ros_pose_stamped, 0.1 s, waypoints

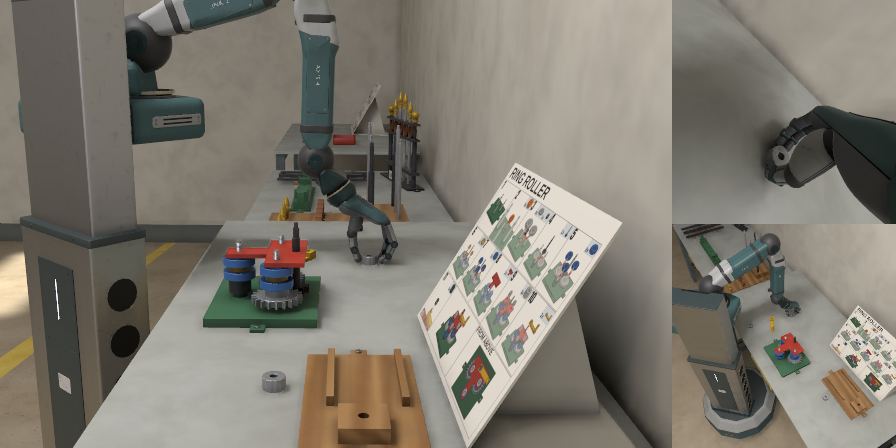R 368 -337 16, 0 0 -100, 65 -76 0, 33, tips 15 22 125, 24 70 126, 6 71 125. Base. Camera -776 -1269 437, 72 65 -23, 67 -74 1
pose: {position: {x: 0.3683, y: -0.3371, z: 0.0159}, orientation: {x: -0.939, y: -0.345, z: -0.001, w: 0.001}}
gripper: {position: 0.0332}
thumb: {thumb_x: 0.0154, thumb_y: 0.0223, thumb_z: 0.1245}
index: {index_x: 0.0239, index_y: 0.0698, index_z: 0.1256}
middle: {middle_x: 0.0064, middle_y: 0.0714, middle_z: 0.1252}
base: {forward: 0.0000, left: 0.0000, turn_left: 0.000}

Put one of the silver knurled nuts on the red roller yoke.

pose: {position: {x: 0.3689, y: -0.3377, z: 0.0170}, orientation: {x: -0.939, y: -0.344, z: -0.003, w: 0.001}}
gripper: {position: 0.0227}
thumb: {thumb_x: 0.0149, thumb_y: 0.0257, thumb_z: 0.1246}
index: {index_x: 0.0239, index_y: 0.0636, index_z: 0.1256}
middle: {middle_x: 0.0064, middle_y: 0.0647, middle_z: 0.1252}
